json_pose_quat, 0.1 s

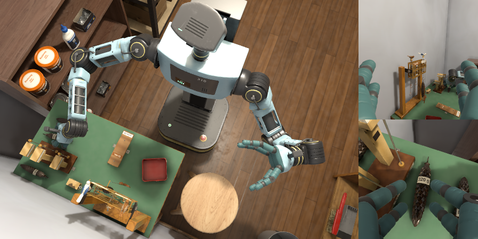R 511 -484 68, 23 -60 -76, -94 -35 0, 32, tips 18 -24 131, 19 24 131, -19 24 131, -19 -24 131. L 389 276 437, 55 -82 18, -83 -55 0, 112, tips 19 66 131, 19 -66 131, -19 -66 131, -19 66 131. Base. Camera 555 115 1237, -26 -11 -96, -37 93 0
{"right": {"position": [0.511, -0.484, 0.068], "rotation": [0.195, 0.771, -0.536, 0.282], "gripper": 0.032, "thumb": [0.018, -0.024, 0.131], "index": [0.019, 0.024, 0.131], "middle": [-0.019, 0.024, 0.131], "ring": [-0.019, -0.024, 0.131]}, "left": {"position": [0.389, 0.276, 0.437], "rotation": [0.363, 0.564, -0.302, 0.677], "gripper": 0.112, "thumb": [0.019, 0.066, 0.131], "index": [0.019, -0.066, 0.131], "middle": [-0.019, -0.066, 0.131], "ring": [-0.019, 0.066, 0.131]}, "base": [0.000, 0.000, 0.000]}

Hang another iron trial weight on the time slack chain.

{"right": {"position": [0.512, -0.486, 0.049], "thumb": [0.018, -0.023, 0.130], "middle": [-0.019, 0.025, 0.131]}}
